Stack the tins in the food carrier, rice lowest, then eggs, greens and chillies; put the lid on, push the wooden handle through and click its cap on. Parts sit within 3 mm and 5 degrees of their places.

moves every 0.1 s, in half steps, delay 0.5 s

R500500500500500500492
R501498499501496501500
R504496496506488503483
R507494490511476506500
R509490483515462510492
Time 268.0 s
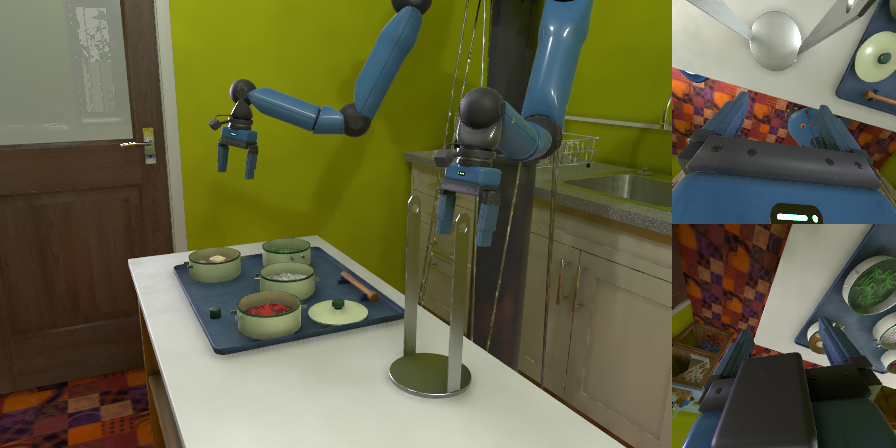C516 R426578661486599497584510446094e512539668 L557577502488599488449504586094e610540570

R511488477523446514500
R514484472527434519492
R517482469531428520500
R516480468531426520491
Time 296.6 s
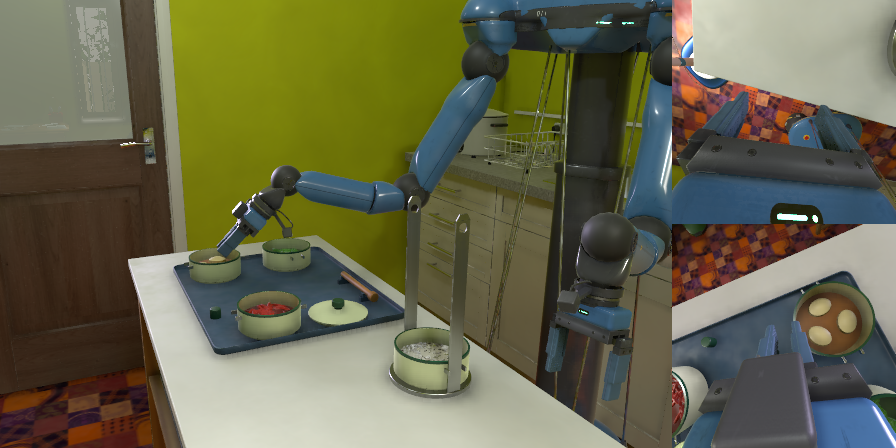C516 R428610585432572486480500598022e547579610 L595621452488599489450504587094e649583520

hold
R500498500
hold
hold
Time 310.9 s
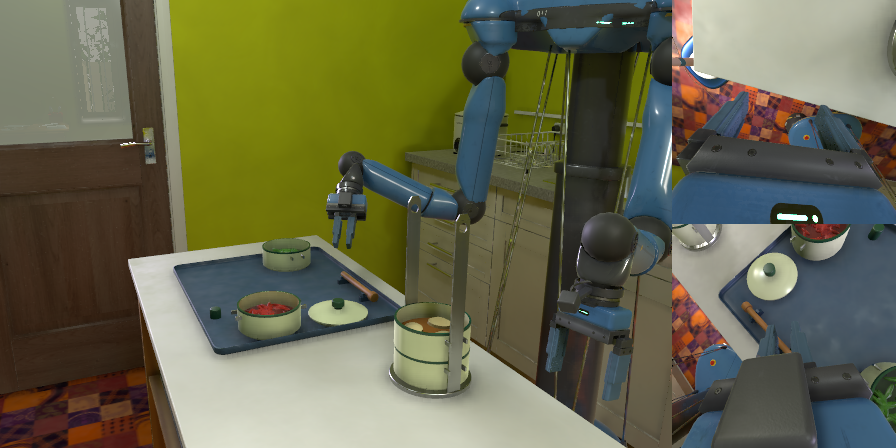C516 R501606585488572431402500518021e584591621 L595621452488599489450504587094e649583520

R464510565
R475506545501504501500
R486504528
R493502513
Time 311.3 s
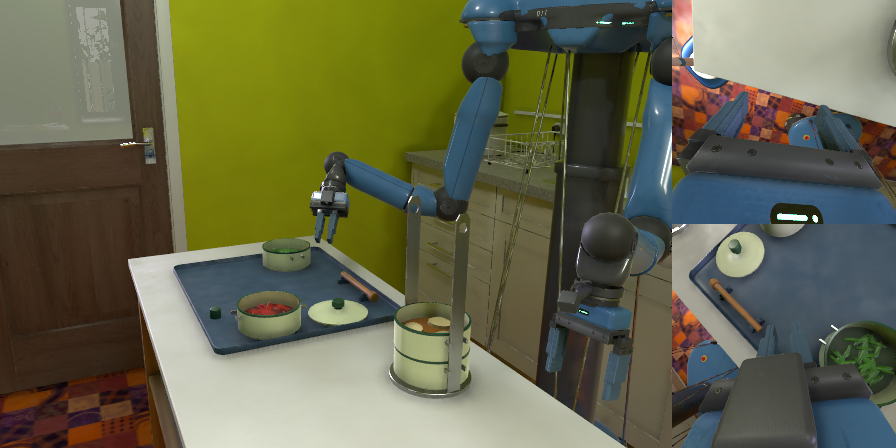C516 R489609606484572432403500523021e573589625 L595621452488599489450504587094e649583520

R496500504
hold
hold
hold
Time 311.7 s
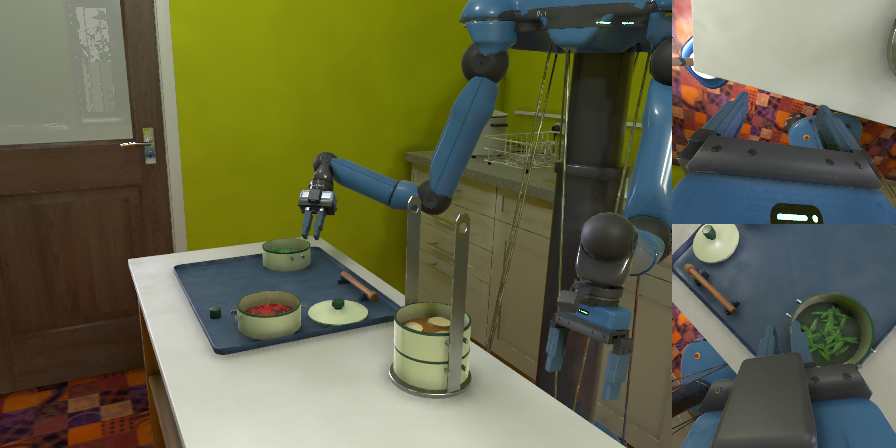C516 R481612620482571432403500526021e564586631 L595621452488599489450504587094e649583520

R500510494
R498520487
R496530484501500499500
R494536483
R497532489
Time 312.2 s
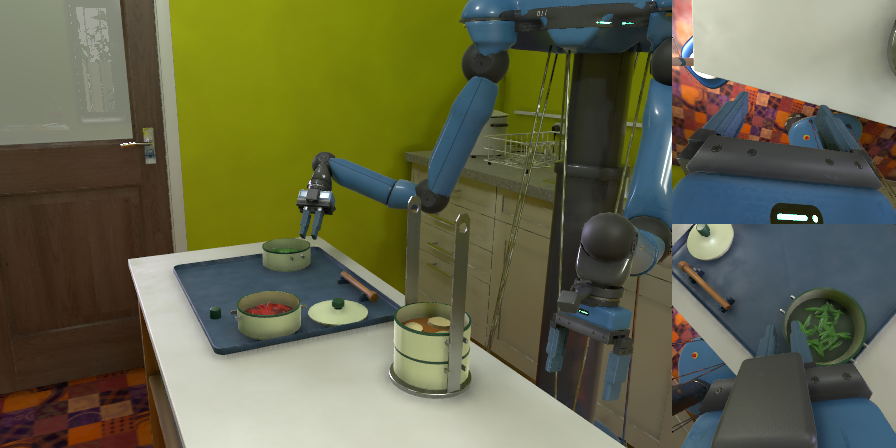C516 R480612622481572433404500526021e563586632 L595621452488599489450504587094e649583520

R500520494
hold
R500500500
R500500500500502500479
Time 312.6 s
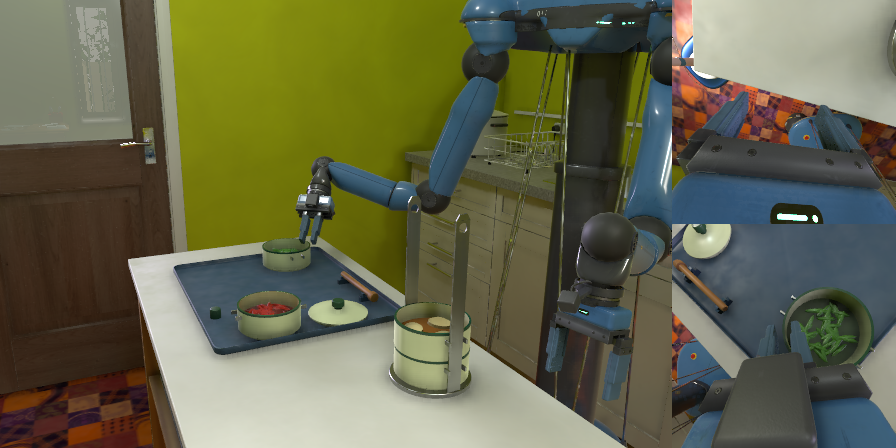C516 R479616620482572433404500526021e564586631 L595621452488599489450504587094e649583520

R500500500
hold
hold
hold
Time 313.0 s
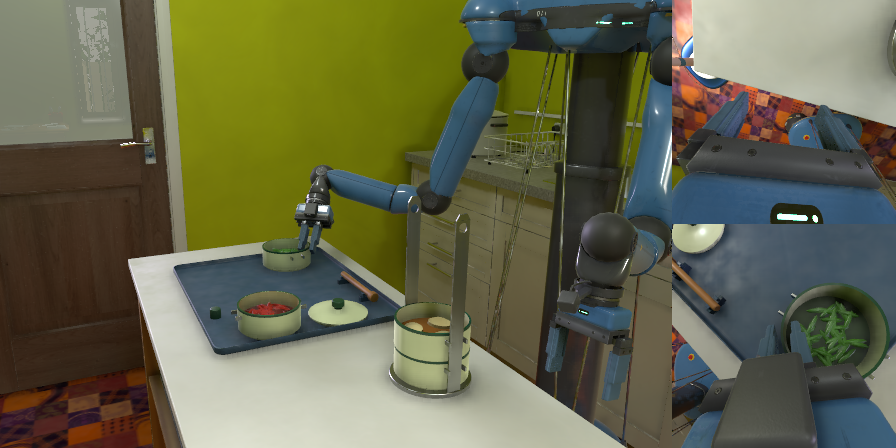C516 R479621618482572433404500526021e564587630 L595621452488599489450504587094e649583520

hold
hold
hold
R500488500
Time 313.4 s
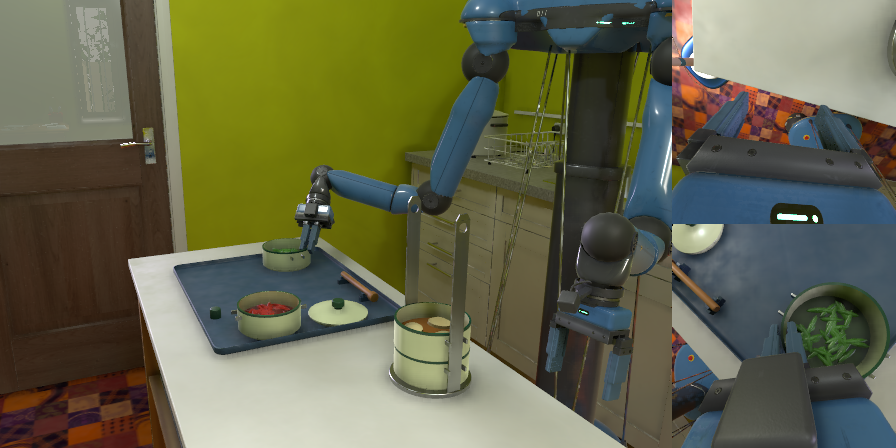C516 R479621618481572433404500527006e565587630 L595621452488599489450504587094e649583520

R501476499
R506462489
R513450476
R524444459
R534444443
R540450428
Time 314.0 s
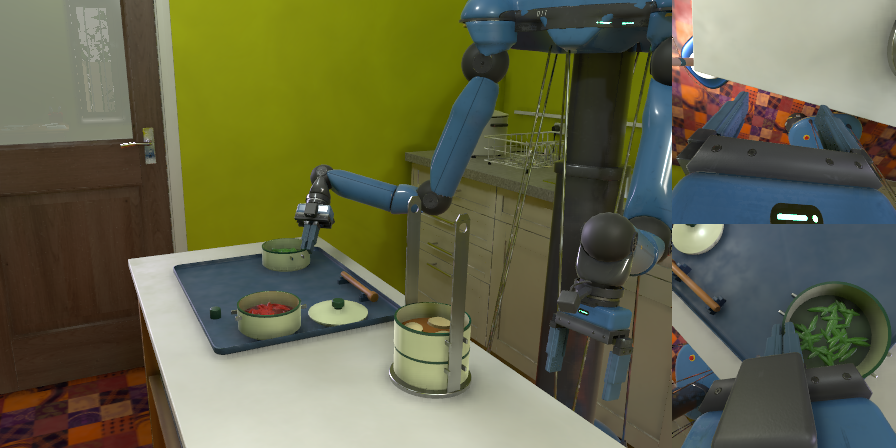C516 R479620618482572433404501527006e565587630 L595621452488599489450504587094e649583520

R545456418499500501500
R549460413
R549460413
R549460413499502501500
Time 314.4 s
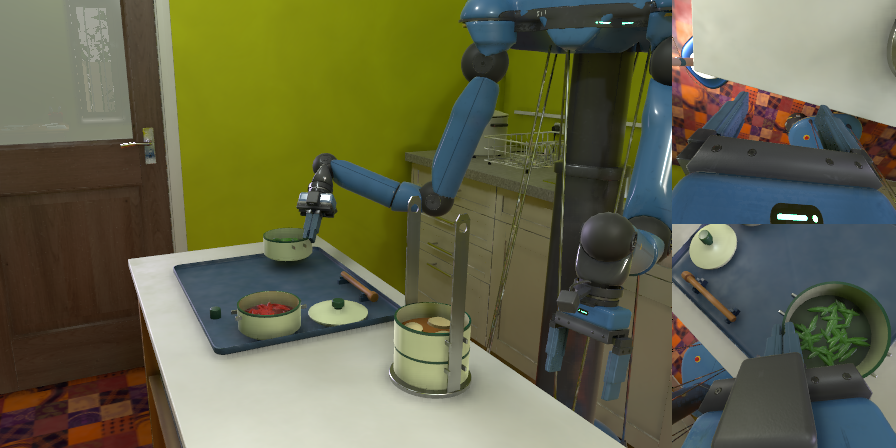C516 R482611613482573434404501528006e567587628 L595621452488599489450504587094e649583520

R549460411
R549460411
R547458412
R547460415499500501500
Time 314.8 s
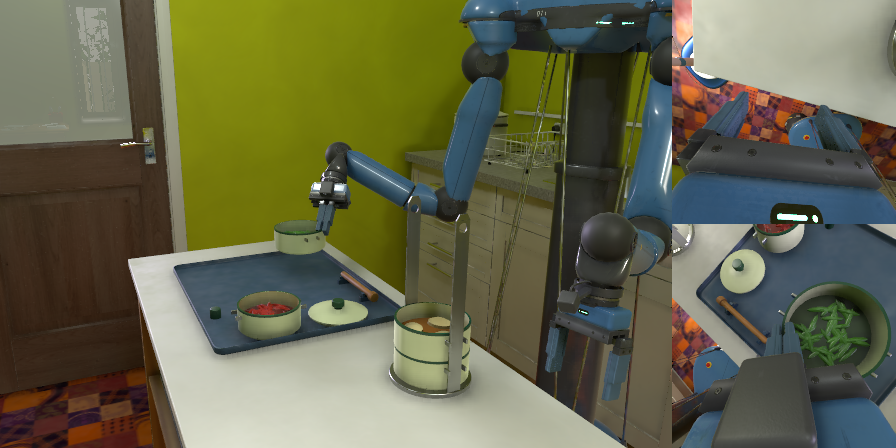C516 R492601595481573434404501528006e575590623 L595621452488599489450504587094e649583520

R550460415
R555460416
R557460419499500501500
R562460423499502501500
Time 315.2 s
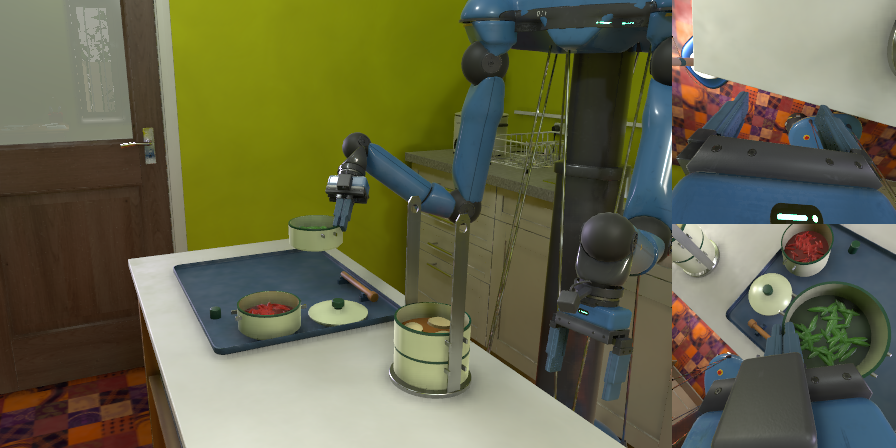C516 R502593576481573434404501529006e583591620 L595621452488599489450504587094e649583520

R567462426
R570462429
R572462430
R573464432500500500500
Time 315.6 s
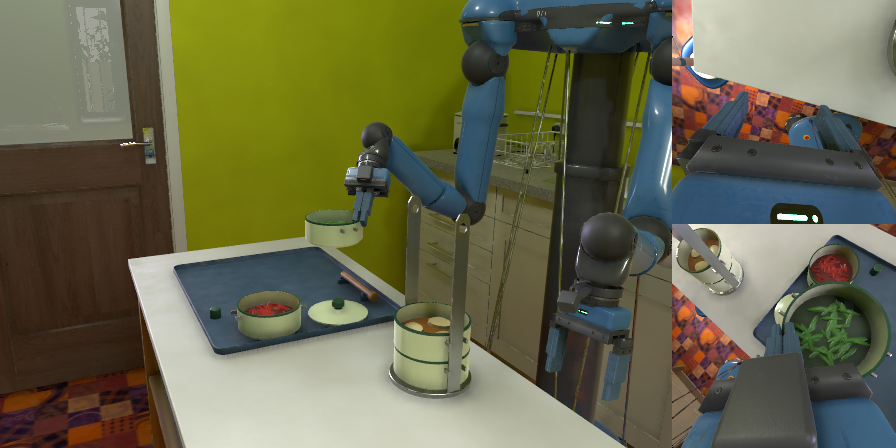C516 R514585557480573434404501530006e585591618 L595621452488599489450504587094e649583520

R573464429
R573462429
R573462429499500501500
R573464432
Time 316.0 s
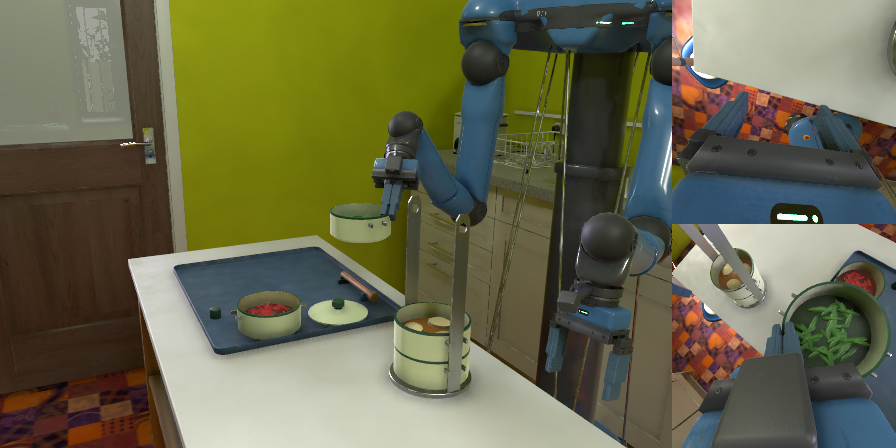C516 R528576540479572434405501531006e584591615 L595621452488599489450504587094e649583520

R574464430
R574462430
R572462430500500500500
R559464429
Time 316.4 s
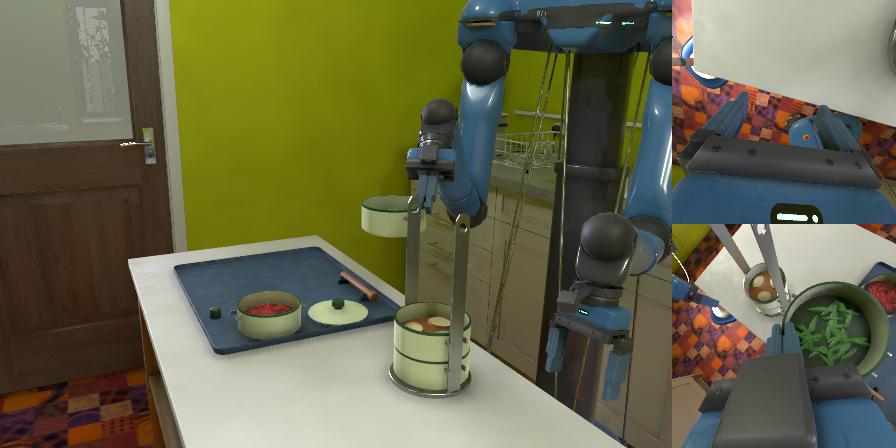C516 R545569524479573434405501532006e582589605 L595621452488599489450504587094e649583520

R543466425499500501500
R521468422
R501470422499502501500
R484472431
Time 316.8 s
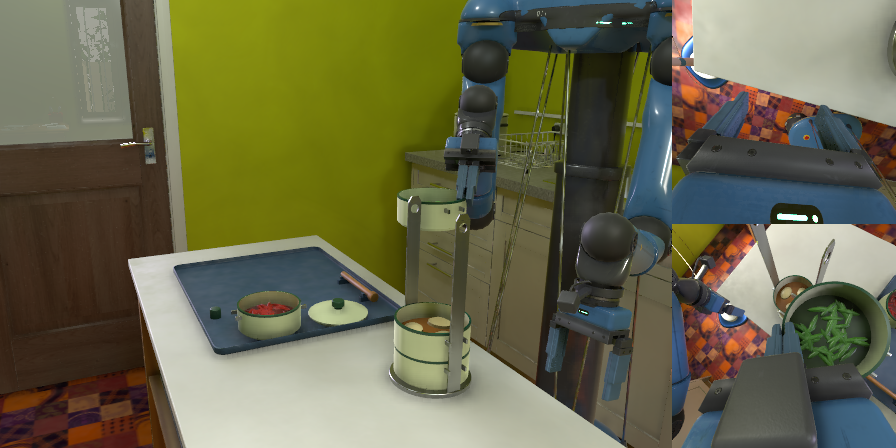C516 R561561509479572434405501532006e584585590 L595621452488599489450504587094e649583520

R476478442
R476486459
R483490477501500501500
R491492492
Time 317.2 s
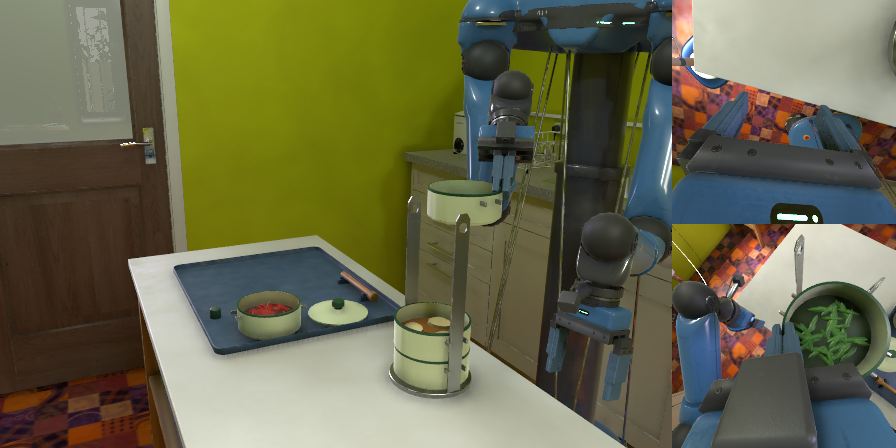C516 R571554492478572434405501533006e587578574 L595621452488599489450504587094e649583520

hold
R499498501
hold
R500498500500500503500
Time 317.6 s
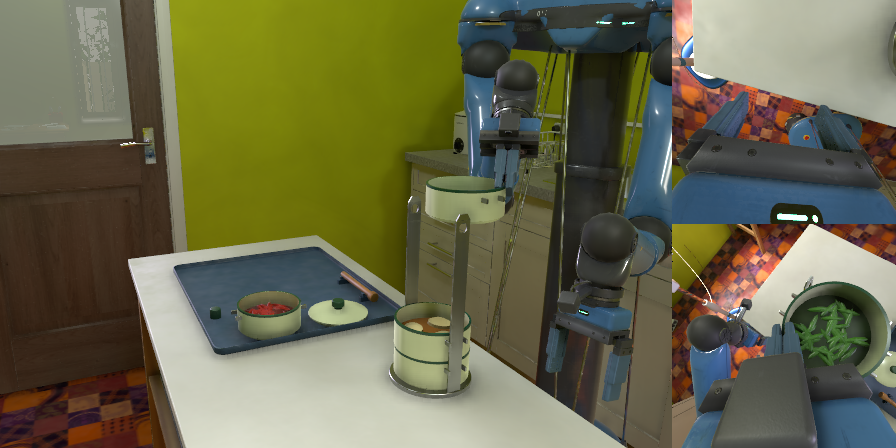C516 R567550479478572434406502534006e585572565 L595621452488599489450504587094e649583520

hold
hold
hold
R491498497
R477498492
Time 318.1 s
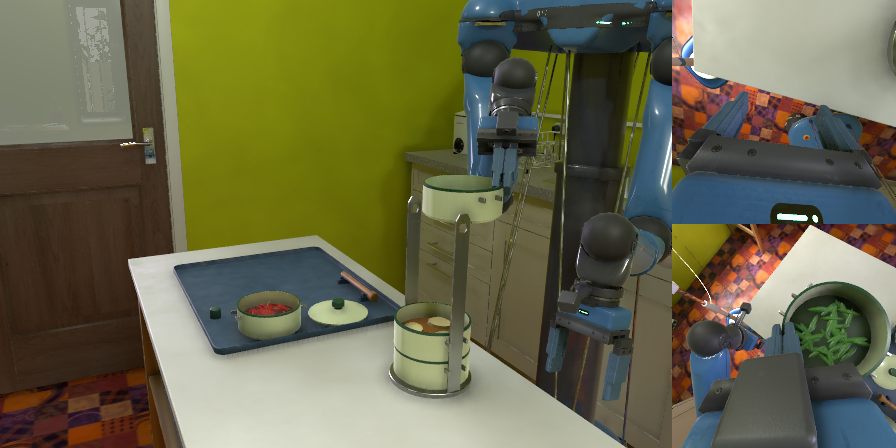C516 R566549477478573435406501533006e584571563 L595621452488599489450504587094e649583520

R463498483500502503500
R455502481
R462510485
R474518489
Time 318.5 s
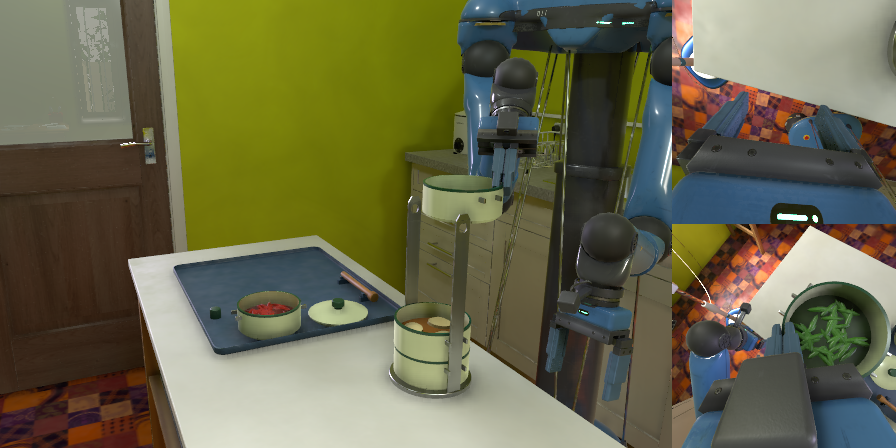C516 R566550477477572435406501533006e585571563 L595621452488599489450504587094e649583520

R487532496
R497550500
R501568501
R501584501
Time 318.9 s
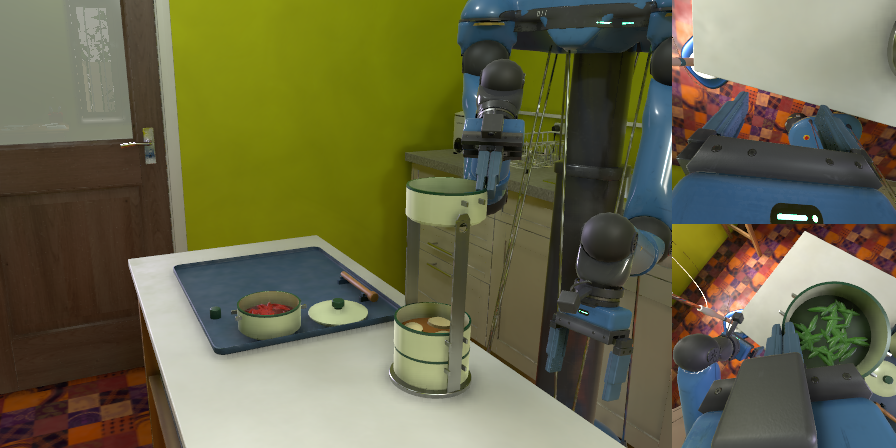C516 R557550473477572435406500534006e581569562 L595621452488599489450504587094e649583520

R500592503
R500594503
R500592503
R501586501
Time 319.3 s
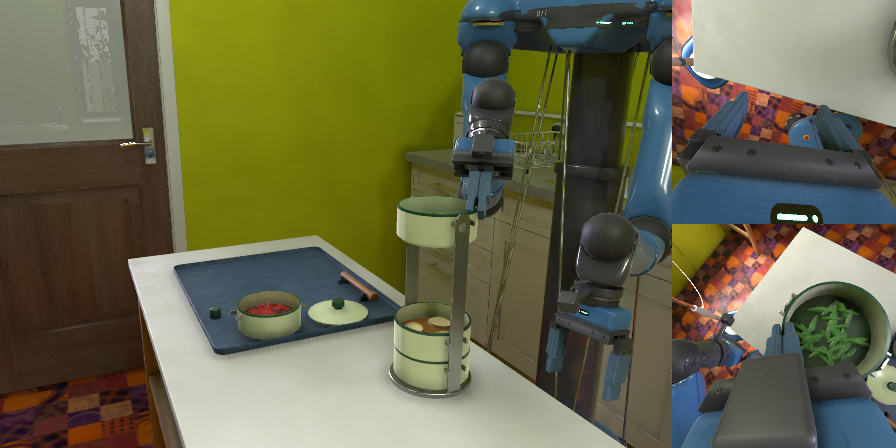C516 R555560472476572435406500534006e580572566 L595621452488599489450504587094e649583520

R501566501
R503544503
R500522503
R500512503
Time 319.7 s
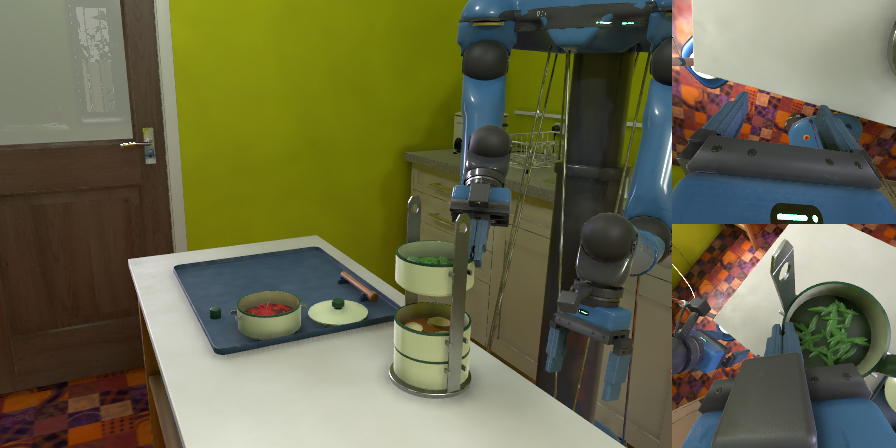C516 R555581472477572435406500534006e582579576 L595621452488599489450504587094e649583520

hold
hold
R500500500501500499512
hold
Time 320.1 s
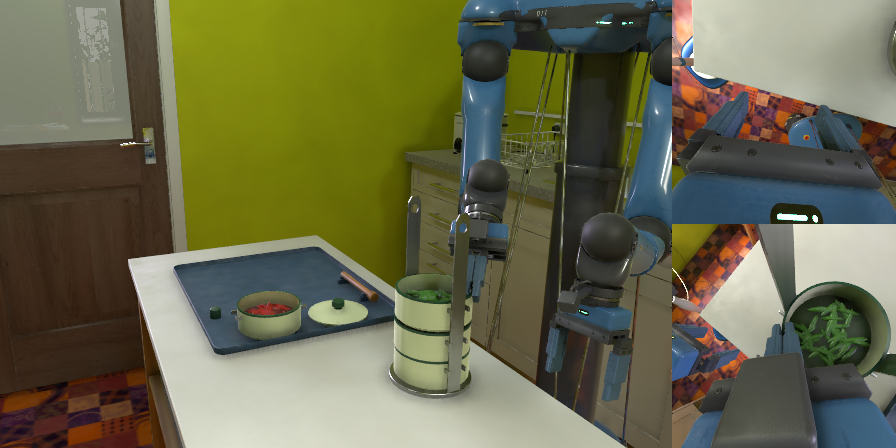C516 R555594472477572435406500534006e583582582 L595621452488599489450504587094e649583520

hold
hold
hold
R501500501
hold
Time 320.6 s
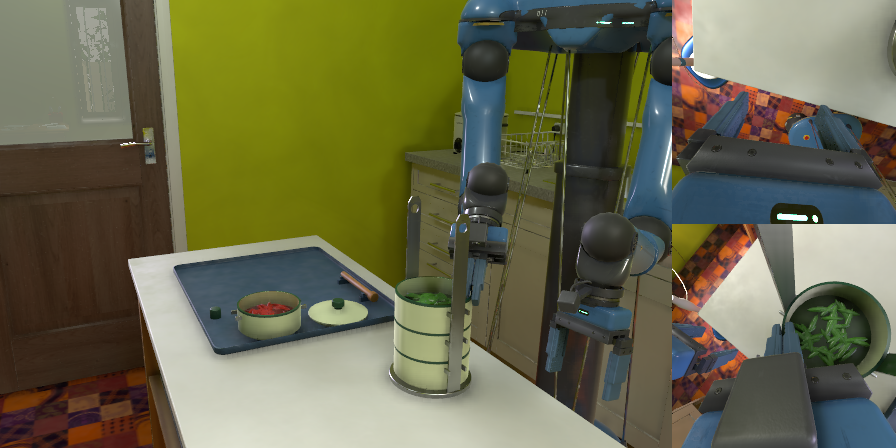C516 R555595472477572435406501534006e583582583 L595621452488599489450504587094e649583520

hold
hold
R500492503
R501482507
R504468516
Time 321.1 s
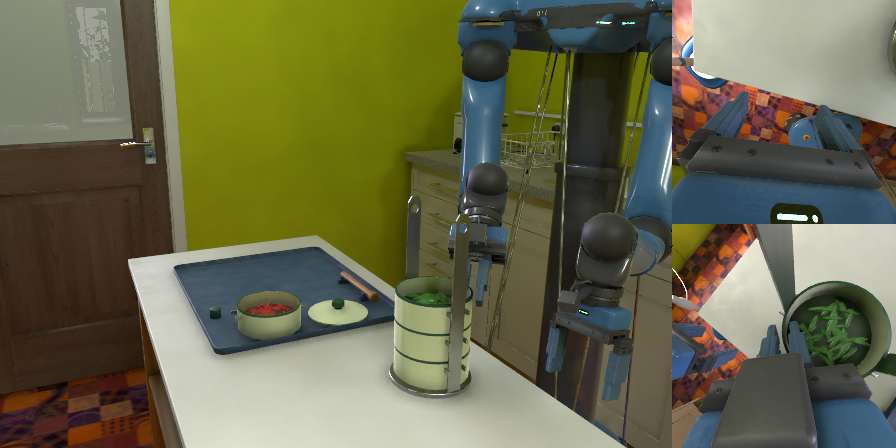C516 R555595472477573435406501534018e583582582 L595621452488599489450504587094e649583520

R506458525500502500500
R499454541500506500500
R488458555500508500500
R472472568501514499500
R458488580503520497500
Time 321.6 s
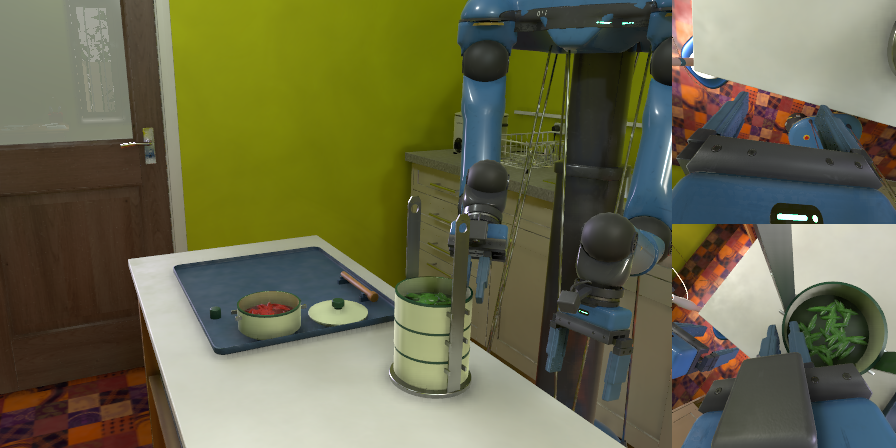C516 R555593473477573435406501534018e583582583 L595621452488599489450504587094e649583520

R444504585503524497500
R434514587501526499500
R427520580501528499500
R423524567503530500503
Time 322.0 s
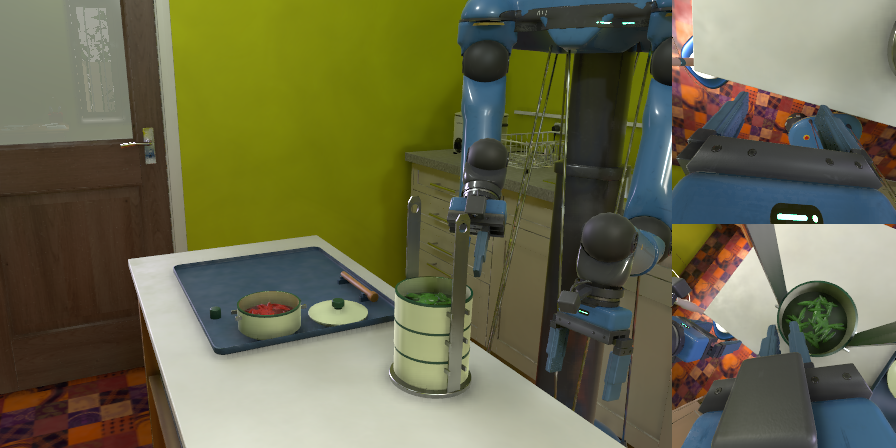C516 R555584481475572436407501538018e584584585 L595621452488599489450504587094e649583520

R416528549503534500500
R407532532501536501500
R400536516501536501500
R395540506500536503500
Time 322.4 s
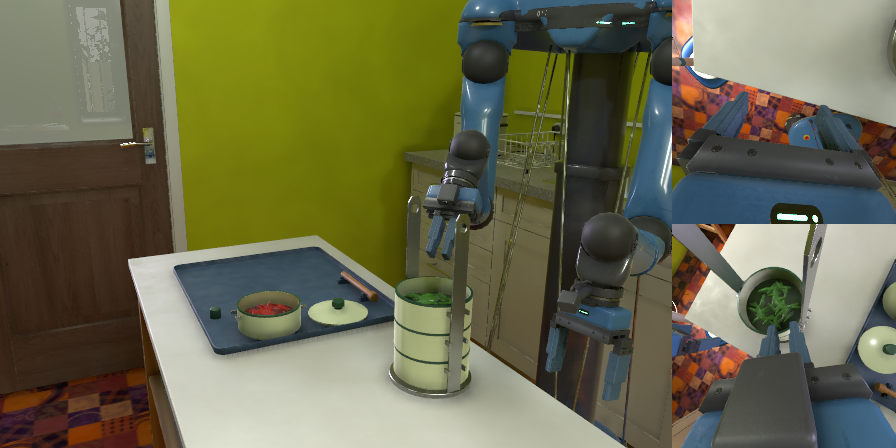C516 R543584499466574442415502553018e583587595 L595621452488599489450504587094e649583520

R394540502500538503500
R395538501500538503500
R395536498499538504500
R397538499499538504500
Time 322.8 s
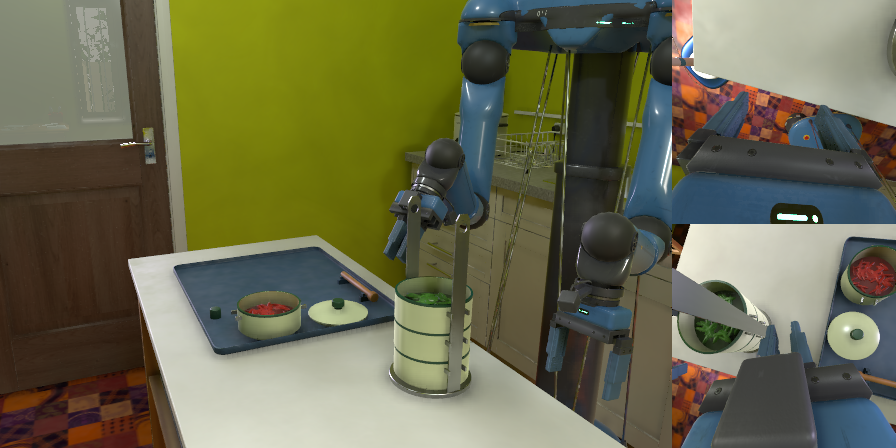C516 R525590510453575453430501572021e581588600 L595621452488599489450504587094e649583520

R398538501500538503500
R401536501500536503500
R415530501499530501500
R432524501499524501500
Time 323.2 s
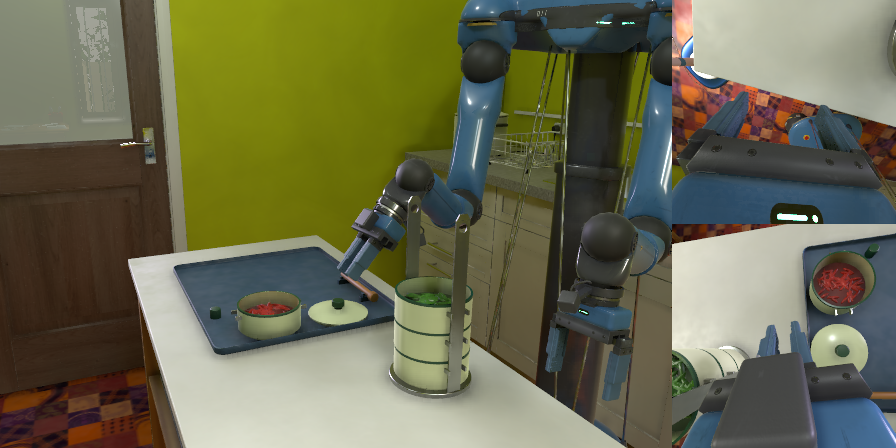C516 R501599511441574468453500588021e575585593 L595621452488599489450504587094e649583520

R452516500500518503500
R472510500499510501500
R487504499500504500500
R496500499500502500500
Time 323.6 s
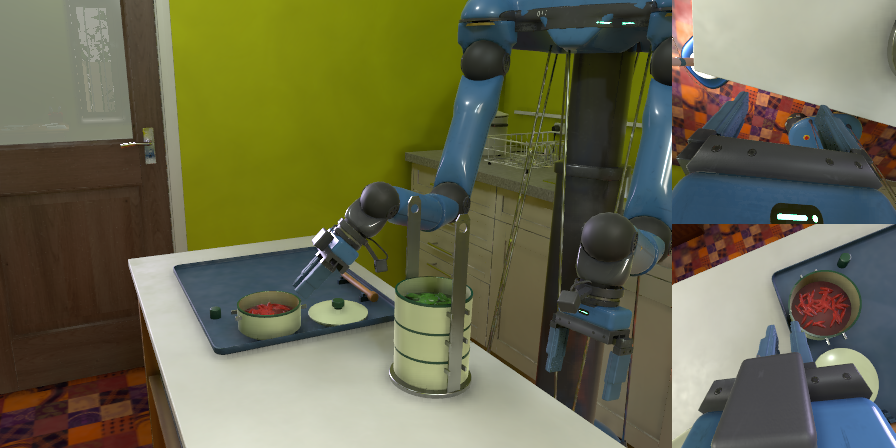C516 R479607511433573486480500598021e564579583 L595621452488599489450504587094e649583520

hold
hold
hold
R494510500
